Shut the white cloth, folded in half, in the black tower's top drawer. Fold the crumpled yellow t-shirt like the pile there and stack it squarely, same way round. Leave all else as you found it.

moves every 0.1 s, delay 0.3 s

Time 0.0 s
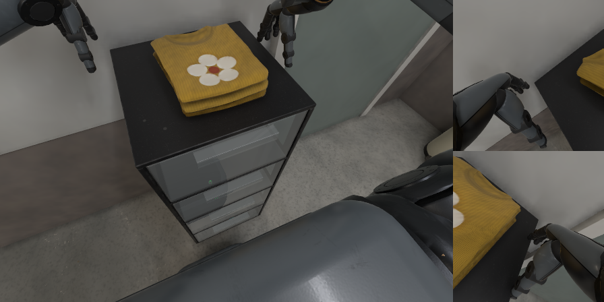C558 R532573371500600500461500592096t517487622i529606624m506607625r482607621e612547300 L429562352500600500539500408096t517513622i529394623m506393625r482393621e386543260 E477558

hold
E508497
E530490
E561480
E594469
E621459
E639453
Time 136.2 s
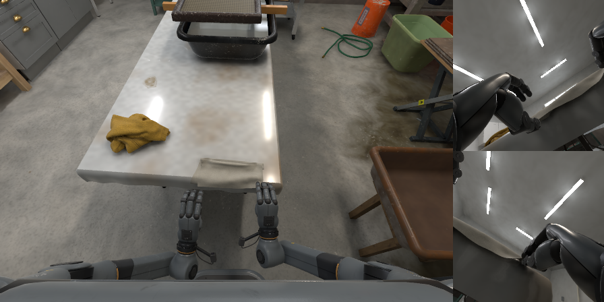C555 R530666329496511599500401511000t516540624i524551625m506548625r487548621e581618252 L477669319510511599499599489050t517487623i527420624m506420624r484420621e424618253 E500555

hold
hold
hold
hold
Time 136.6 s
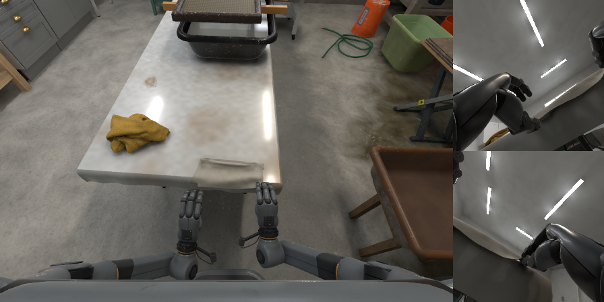C555 R530666329496511599500401511000t515540624i524551625m506548625r487548621e581618252 L477669319510511599499599489050t517487623i527420624m506420624r484420621e424618253 E500555

hold
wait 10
R500499498
R500498496
R500497494
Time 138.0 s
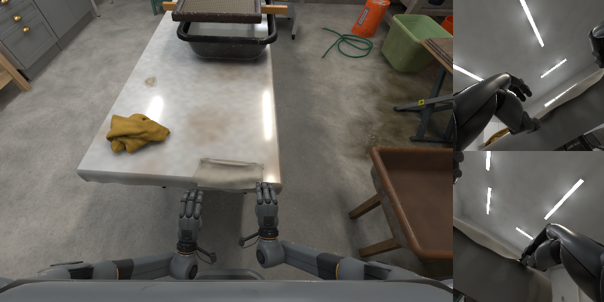C555 R530666329496511599500401511000t515540624i524550625m506548625r487548621e581618252 L477669319510511599499599489050t517487623i527420624m506420624r484420621e424618253 E500555

R499495494
R499493493498500500500i498479490
R500492492496500500500
R500492492495500500500
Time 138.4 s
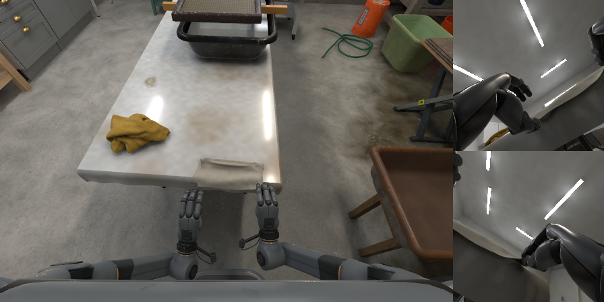C555 R530665326496511599500401511000t515540624i524550625m506549625r487548621e582617251 L477669319510511599499599489050t517487623i527420624m506420624r484420621e424618253 E500555

R500491493494500500500
R499491494494500500500
R499492494495500500500
R500493496496500500500
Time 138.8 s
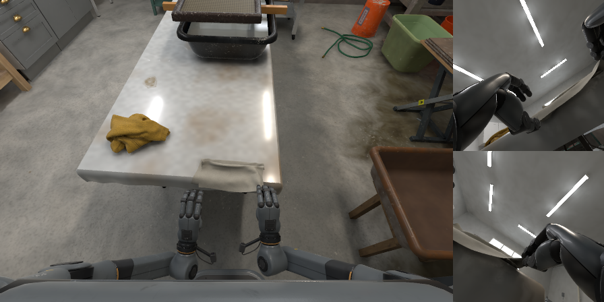C555 R530661323497519598500402519000t514541624i524551625m506549625r487548621e589615248 L477669319510511599499599489050t517487623i527420624m506420624r484420621e424618253 E500555

R500495497497500500500
hold
R500499500
hold
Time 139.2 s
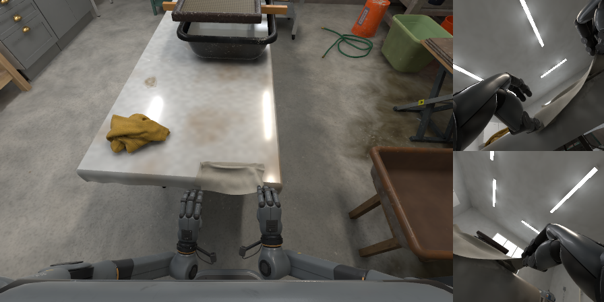C555 R530659321497525597499403525000t514541624i524551625m506549625r487548621e594613245 L477669319510511599499599489050t517487623i527420624m506420624r484420621e424618253 E500555

hold
hold
hold
hold
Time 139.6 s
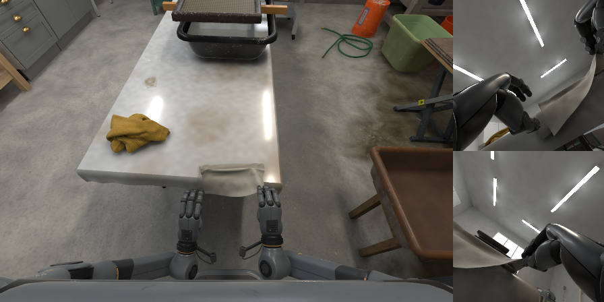C555 R530658321497526597499403526000t514541624i524551625m506549625r487548621e594613245 L477669319510511599499599489050t517487623i527420624m506420624r484420621e424618253 E500555

hold
hold
hold
hold
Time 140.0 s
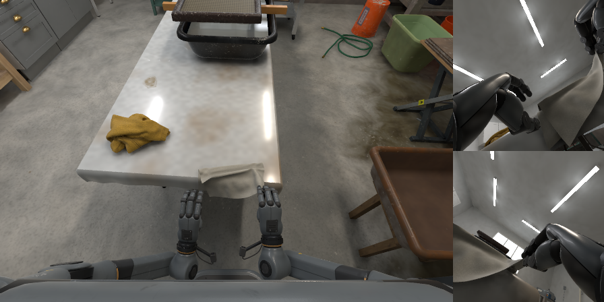C555 R530658321497526597499403526000t514541624i524551625m506549625r487548621e594613245 L477669319510511599499599489050t517487623i527420624m506420624r484420621e424618253 E500555

hold
hold
hold
hold
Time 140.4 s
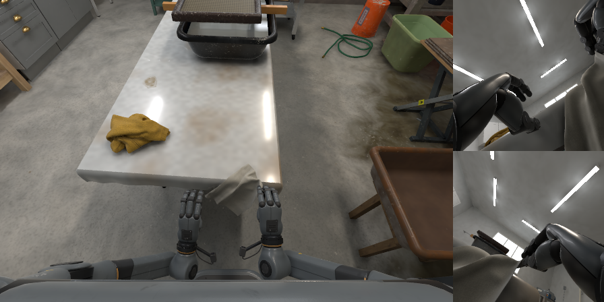C555 R530658321497526597499403526000t514541624i524551625m506549625r487548621e594613245 L477669319510511599499599489050t517487623i527420624m506420624r484420621e424618253 E500555

hold
hold
hold
hold
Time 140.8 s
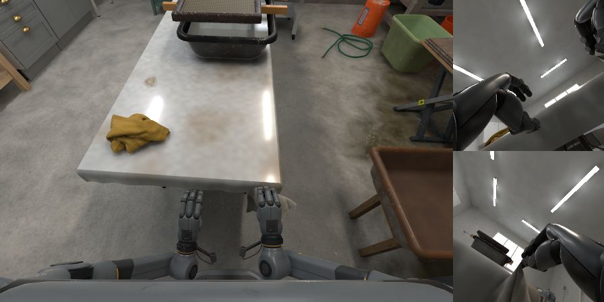C555 R530658321497526597499403526000t514541624i524551625m506549625r487548621e594613245 L477669319510511599499599489050t517487623i527420624m506420624r484420621e424618253 E500555

hold
hold
hold
hold
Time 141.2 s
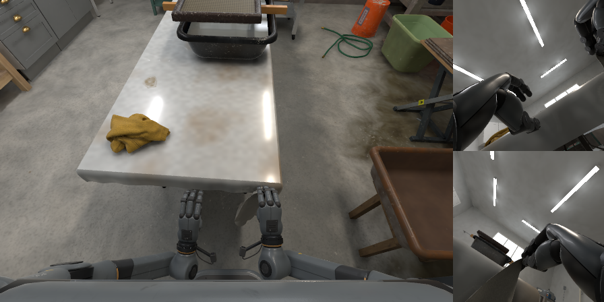C555 R530658321497526597499403526000t514541624i524551625m506549625r487548621e594613245 L477669319510511599499599489050t517487623i527420624m506420624r484420621e424618253 E500555

hold
hold
hold
hold
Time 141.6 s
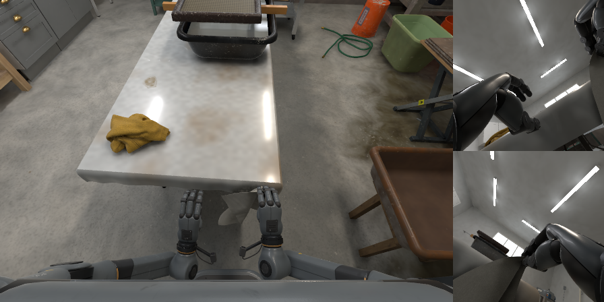C555 R530658321497526597499403526000t514541624i524551625m506549625r487548621e594613245 L477669319510511599499599489050t517487623i527420624m506420624r484420621e424618253 E500555

hold
hold
hold
hold
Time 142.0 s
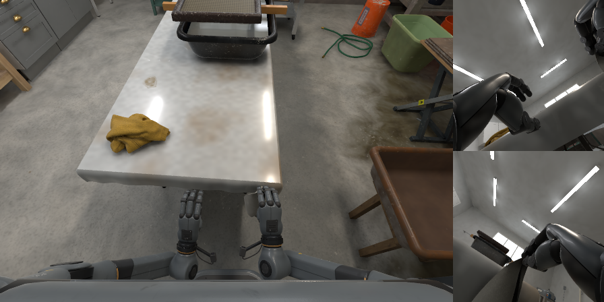C555 R530658321497526597499403526000t514541624i524551625m506549625r487548621e594613245 L477669319510511599499599489050t517487623i527420624m506420624r484420621e424618253 E500555

hold
hold
hold
hold
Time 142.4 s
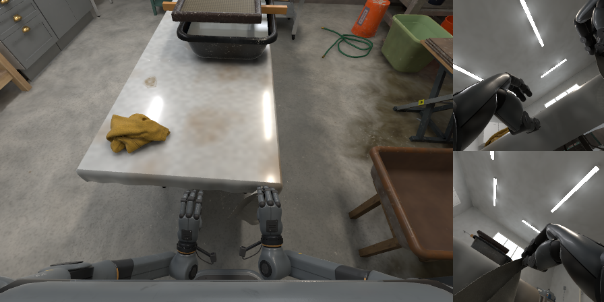C555 R530658321497526597499403526000t514541624i524551625m506549625r487548621e594613245 L477669319510511599499599489050t517487623i527420624m506420624r484420621e424618253 E500555

hold
hold
hold
hold
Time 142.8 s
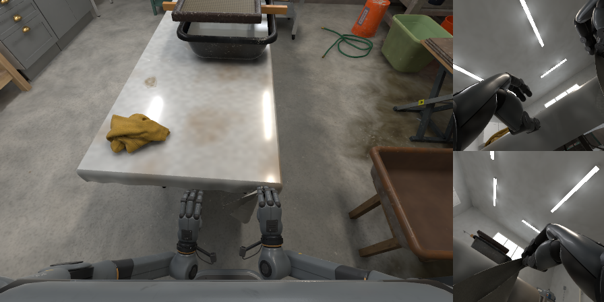C555 R530658321497526597499403526000t514541624i524551625m506549625r487548621e594613245 L477669319510511599499599489050t517487623i527420624m506420624r484420621e424618253 E500555

hold
hold
R500494500499500500500 L498497498499500500500
R500487500498500500500 L496493496
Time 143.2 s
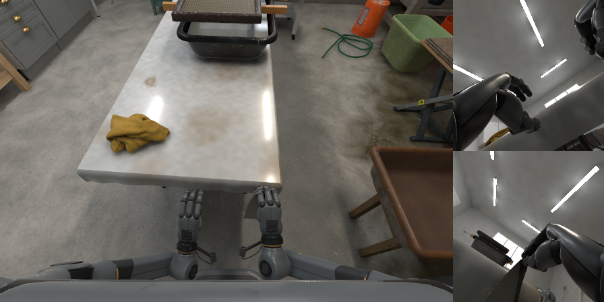C555 R530658321497526597499403526000t514541624i524551625m506549625r487548621e594613245 L477669319510511599499599489050t517487623i527420624m506420624r484420621e424618253 E500555

R500480500497499500500 L494490493498501501500
R499475501496499500500 L493488492497501501500
R500470503495500500500 L491485492496501500500
R500467504494500500500 L491483493496501500500
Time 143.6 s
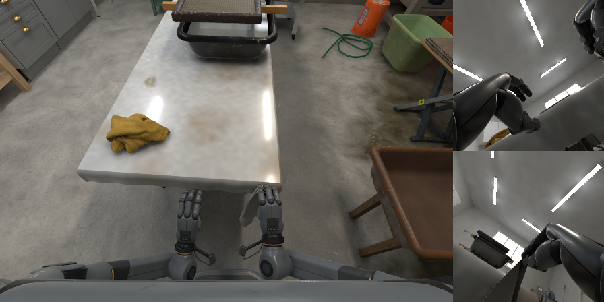C555 R530653321497528596499404528000t514541624i524551625m506549625r487548621e598610244 L476666317510513599499599487050t517487623i527420624m506420624r484420621e419616252 E500555

R500466504494500499500 L490482494497501500500
R500466504495500499500 L490483495497501501500
R500466505495499500500 L491483496496501501500
R500467507494499500500 L491483498496501500500
